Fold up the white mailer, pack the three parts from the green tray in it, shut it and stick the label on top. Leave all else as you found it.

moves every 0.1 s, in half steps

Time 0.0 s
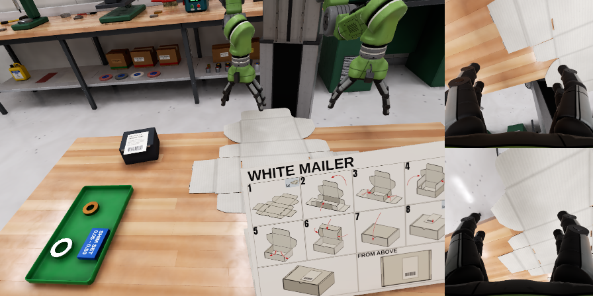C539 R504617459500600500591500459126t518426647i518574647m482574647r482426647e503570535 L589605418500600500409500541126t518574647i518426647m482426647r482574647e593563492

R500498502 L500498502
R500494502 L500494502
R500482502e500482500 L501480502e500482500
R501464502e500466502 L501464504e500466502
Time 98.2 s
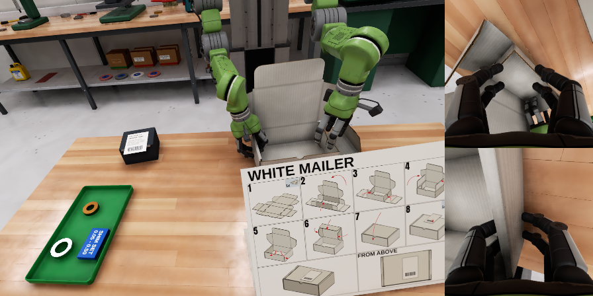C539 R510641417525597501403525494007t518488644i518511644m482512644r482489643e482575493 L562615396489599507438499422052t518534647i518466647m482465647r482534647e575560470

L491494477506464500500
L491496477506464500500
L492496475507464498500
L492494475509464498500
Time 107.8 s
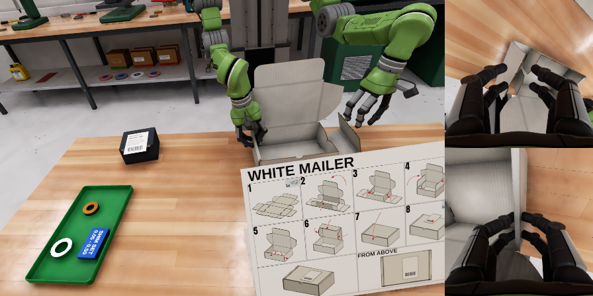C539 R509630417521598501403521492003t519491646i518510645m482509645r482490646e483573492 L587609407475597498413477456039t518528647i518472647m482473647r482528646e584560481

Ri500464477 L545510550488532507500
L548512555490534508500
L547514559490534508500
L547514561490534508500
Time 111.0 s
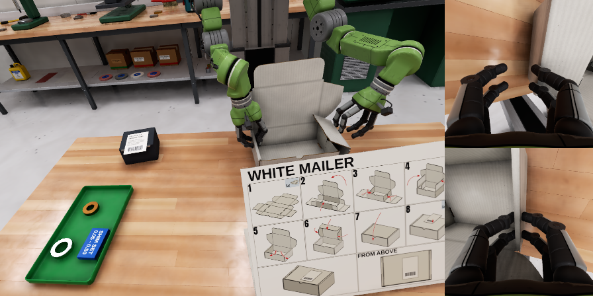C539 R509630417521598501402521492003t519491646i518510645m482510645r482490646e483573492 L585630423453588497412453494039t518527647i518472647m482473647r482527647e584567495

L461484499
L468488498
L473488499r500503500
L480484499
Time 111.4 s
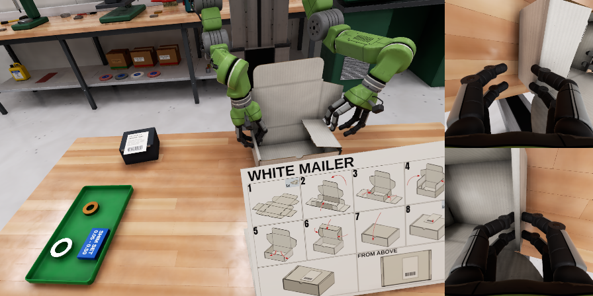C539 R509630417521598501402521492003t519491646i518510645m482510645r482490646e483573492 L579627423453588497412453494039t518527647i518472647m482473647r482528647e582567497

L480486499r500503500
L476490498r500501500
L468494498
Re500500500 L459496498e492514508
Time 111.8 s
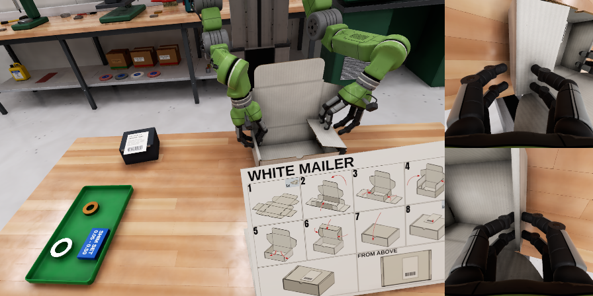C539 R509630417521598501402521492003t519491646i518510645m482510645r482490646e483573492 L573625422453588497412453494039t518527647i518472647m482473647r482529647e581567498

Re500498500 L455498499r500499500e492524508
L457500498
L472514497500500494500
L486530499501500488500
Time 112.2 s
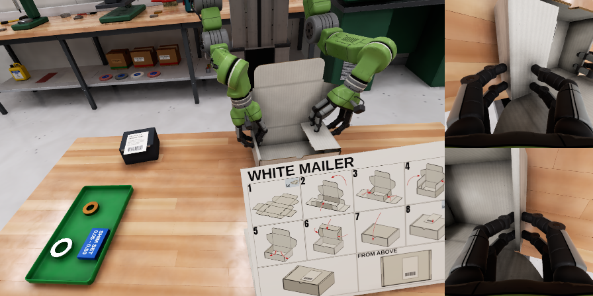C539 R509630417521598501402521492003t519491646i518510645m482510645r482490646e483572492 L566627422456590497410456494039t518528647i518472647m482472647r482529647e580571499

L494524500500500490500
Rm500464478r500538473 L498510501m500500499
hold
Lt501500500
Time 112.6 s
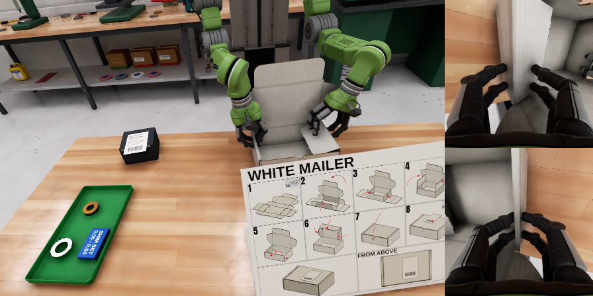C539 R509630417521598501402521492003t519491646i518510645m482510645r482490646e483572492 L566629422459591497409459494039t518528647i518472647m482472646r482528647e579571499

hold
hold
L498516500500500490500m500500501
L494534500501500480500t500501500
L492544500501500478500
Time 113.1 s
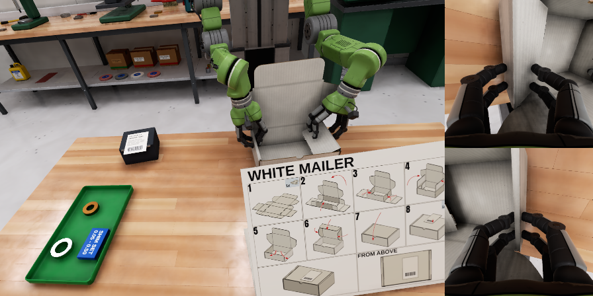C539 R509630417521598501402521492003t519491646i518510645m482510645r482490646e483572492 L566631421463593497407463494039t519528647i518472647m482472646r482528647e579572500

L494544500500500482500m500503500
L498528501501500488500t500495499i500507498m500507498r500493498
L502510500t500486496i500520494m500520494r500480494
L504502501t499476491i500533486m500532487r500467487
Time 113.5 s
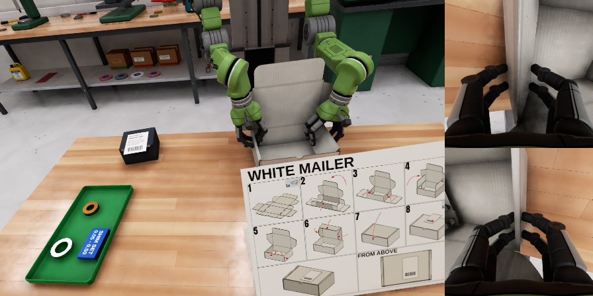C539 R509630417521598501402521492003t519491646i518510645m482510645r482490646e483572492 L565639422474597498404474493032t519524646i518476646m482476646r482524645e578572499

L504504501t499473488i500538481m500538481r500463482
L502504500500500500500t500478490i500534483m500534483
L498500500t500483492i500527487m500527487r500472485
L496498501t500487493i500523490m500522490r500476486
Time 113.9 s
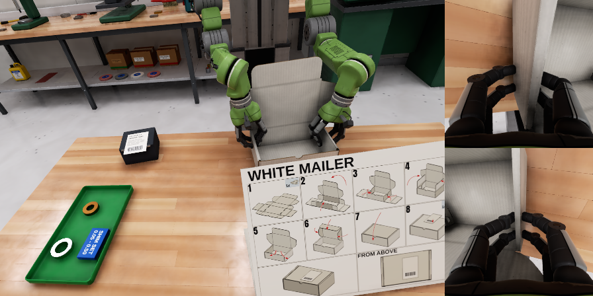C539 R509630417520598501402520492003t519491646i518510645m482510645r482491645e483572492 L568640422476597499403476493006t518512642i518489641m482489641r482511643e578572499

L496500501
L496500501i500521490
L496500501
Lm500520491
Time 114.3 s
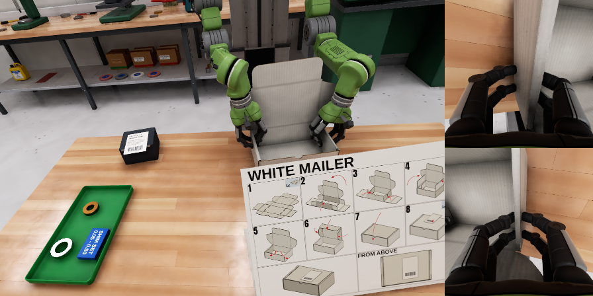C539 R509630417520598501402520492003t519491646i518510645m482510645r482491645e483572492 L568641422476597498403476493005t518512642i518490641m482490641r482511643e578573499

Li500520491
Lm500519491
Lr500476485
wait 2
R501506504t500515493i500480491m500480491r500521489 L494500500t500492496i500513495m500513495r500482490
R501502504t500499500i500499500m500499500r500501500 L494504500t500495498i500509498m500508498r500486493
Ri500501500m500501500r500499500 Lt500497498i500505499m500505499r500489494
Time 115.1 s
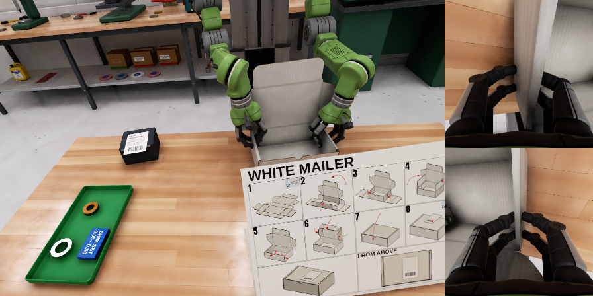C539 R509630417520598502402520492004t519490646i518511646m482511646r482490646e483572492 L568641422476597498403476493006t518512642i518490641m482490641r482511643e578573499

Rt500499500i500501500m500501500r500499500 Lt500499499i499503500m499502500r499492495
Rt500499499i500501499m500501499r500499499 Lt500500499i499502500m499501501r499493496
R501502504t500498500i500502500m500502500r500498500 Li499501501m499500501r499494497
R501494504t500490500i500509500m500509500r500491500 Lt501500500i499500501m499499501r499495497
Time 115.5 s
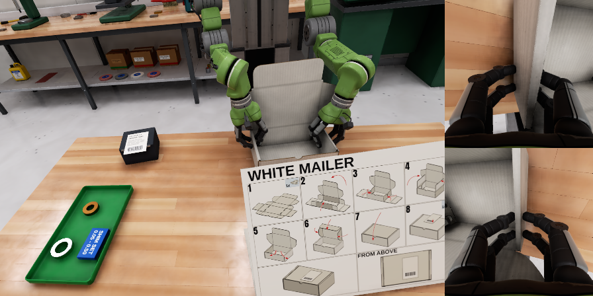C539 R509630417521598502402521492009t519488646i518514645m482514646r482488646e483572492 L567641422475597498403475493009t518514643i518489642m482488642r482513643e578573499

R501482502t500495501i500505501m500505501r500496501 Li499499501m499499501r499495497
R502456499500504500500t500492500i500510500m500510500r500492500 Li499500501m499500501r499496497
R501438494501510502500t500490500i500511500m500511500r500489500 Lt499500500i499500501m499500501r499496498
R505446487503518503500t500485500i500515500m500515500r500484500 L500500502t499494499i499507499m499507499r499490497
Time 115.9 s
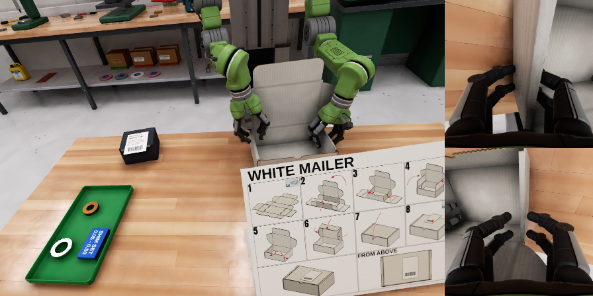C539 R509622416520598501402520496029t519479646i518524646m482523646r482480646e483571491 L567641422475597498403475493012t519515643i518487643m482486643r482513643e578573499

R509466480507526504500t500487500r500486500 Lr499490497
R511484474509532504500 Lt500494499i499507499m499507499r499490497
R511492472509534504500r500496500 Li499506499m499506499r499491497
R511496472507534504500 Li499506499m499506499r499492497
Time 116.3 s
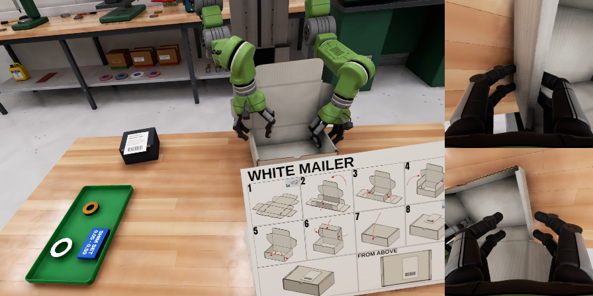C539 R512617411518598503403517519052t519466646i518534646m482534646r482466646e485568484 L567641422475597498403475493007t518512643i518489644m482488644r482511643e578573499

R511496472507536504500 Li499506498m499506498r499492496
R511496472507536504500 Li499506498m499506498r499492496
R511494472507536504500 Li499505498m499505498r499492496
R512494470507536504500 Li499505498m499505498r499492497
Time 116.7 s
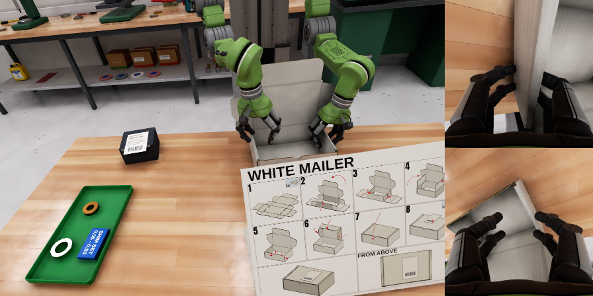C539 R514616405516599505411512545053t519466646i518535646m482534646r482466646e487566476 L567641422475597498403475493007t518512644i518489644m482488644r482511643e578573499

R511494472509534504500 Li499505498m499505498r499492497
R511494472509534504500 Li499505498m499505498r499492496
R511496472507536504500 Li499505498m499505498r499492496
R511496472507536506500 Li499505498m499505498r499492496
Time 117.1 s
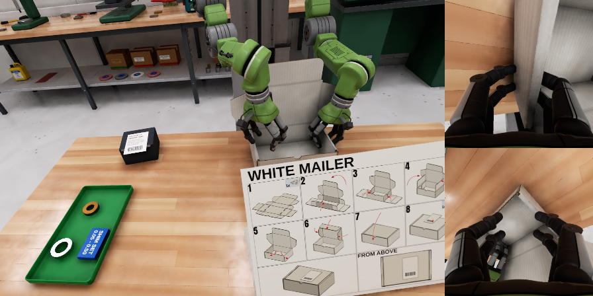C539 R516616399514599507423506564053t519466646i518535646m482534646r482466646e490562468 L567641422475597498403475493007t518512644i518489644m482488644r482511643e578573499

R511494472507536506500 Li499505499m499505499r499492497
R511494472507536504500 Li499505499m499505499r499492497
R511494472507534504500 Li499506499m499505499r499492497
R511494472507534504500 Lt501497499i499506498m499506498r499492497
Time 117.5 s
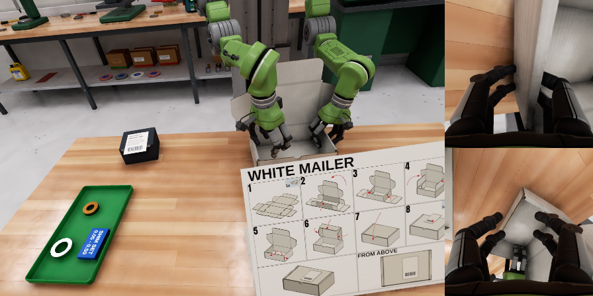C539 R519615392512599510446498584053t519466646i518535646m482534646r482466646e492558460 L567641422475597498403475493007t518512644i518489644m482488644r482511644e578573499

R511494472507536504500 Li499506498m499506498r499492497
R511494472507536504500 Li499506498m499506498r499492496
R511494472507536504500 Li499505498m499505498r499492496
R515496473507534506500 Li499505498m499505498r499492496
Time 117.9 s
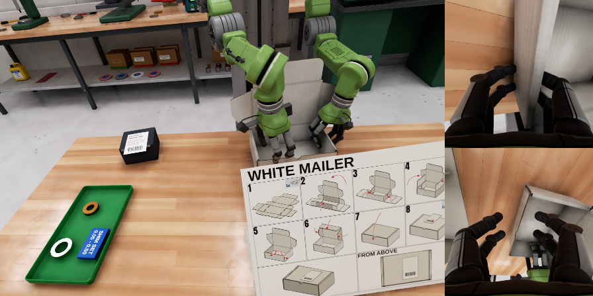C539 R522614385512598513470491595053t519466646i518535646m482534646r482466646e495551452 L567641422475597498403475493007t519512644i518489644m482488644r482511644e578573499

R520496478505532505500 Li499505498m499505498r499492496
R536496488502526507500 Li499505498m499505498r499492496
R554496499498518508500 Li499505498m499505498r499492496
R575496513493510511500 Li499505499m499505499r499492497
